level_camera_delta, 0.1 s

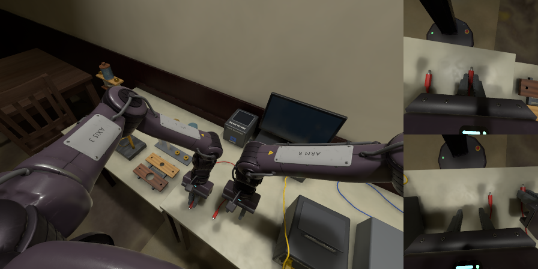R 116 661 238, -10 98 -18, -86 1 52, 38. L -37 717 295, -21 91 -35, -86 0 52, 11. Base. Camera 734, 0 73 68, 100 0 0

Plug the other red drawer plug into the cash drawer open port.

R497500501 L496484502500500500489 B500500500
